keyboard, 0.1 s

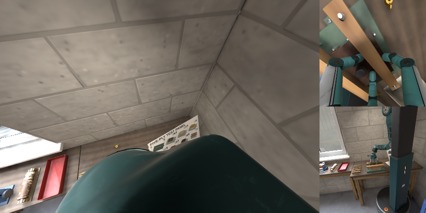R -249 889 41, 5 99 12, 72 -12 69, 52, tips 0 -34 152, 30 17 153, -31 18 153. Base. Camera 968, 0 83 55, 100 0 0

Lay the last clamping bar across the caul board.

> r4 w1 z4
